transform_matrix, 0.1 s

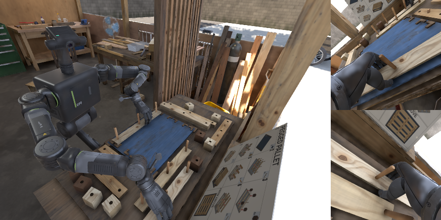R 722 -293 34, -1 1 -100, 97 -24 -1, 45, tips 15 16 124, 21 76 125, 4 77 126, -13 76 122, -28 75 109. L 402 136 49, 8 -10 -99, -96 25 -11, 45, tips 15 -18 124, 21 -77 125, 4 -78 125, -13 -78 121, -27 -74 109. Base. Camera 818 -571 726, -28 77 -58, 92 38 5
right matrix: 0.243 0.970 -0.006 0.722 0.970 -0.243 0.005 -0.293 0.003 -0.007 -1.000 0.034; gripper: 0.045; thumb: 0.015 0.016 0.124; index: 0.021 0.076 0.125; middle: 0.004 0.077 0.126; ring: -0.013 0.076 0.122; little: -0.028 0.075 0.109
left matrix: -0.260 -0.962 0.084 0.402 -0.963 0.251 -0.101 0.136 0.076 -0.107 -0.991 0.049; gripper: 0.045; thumb: 0.015 -0.018 0.124; index: 0.021 -0.077 0.125; middle: 0.004 -0.078 0.125; ring: -0.013 -0.078 0.121; little: -0.027 -0.074 0.109
base: 0.000 0.000 0.000

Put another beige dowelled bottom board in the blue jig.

right matrix: 0.245 0.970 -0.005 0.722 0.970 -0.245 0.005 -0.294 0.004 -0.007 -1.000 0.038; gripper: 0.029; thumb: 0.019 0.055 0.113; index: 0.020 0.057 0.121; middle: 0.004 0.065 0.122; ring: -0.013 0.071 0.121; little: -0.028 0.074 0.109
left matrix: -0.258 -0.965 0.055 0.400 -0.963 0.252 -0.096 0.137 0.079 -0.078 -0.994 0.047; gripper: 0.030; thumb: 0.016 -0.040 0.119; index: 0.021 -0.065 0.123; middle: 0.004 -0.071 0.123; ring: -0.013 -0.075 0.121
